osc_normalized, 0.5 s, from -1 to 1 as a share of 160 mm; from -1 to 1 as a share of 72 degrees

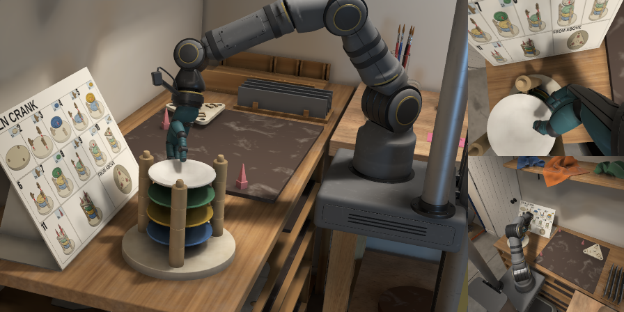R 430 319 1029, -41 76 -51, 41 -34 -84, 21, tips 12 23 105, 17 56 105, 4 57 105. Base. Camera -5 1542 1589, 24 -89 -39, -96 -28 6

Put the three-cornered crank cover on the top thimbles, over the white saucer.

[0.063, -0.118, 0.005, 0.000, 0.000, 0.000, 0.47, 0.000, 0.000, 0.000, 0.000, 0.000, 0.000, 0.000, 0.000, 0.000, 0.000, 0.000, 0.000]
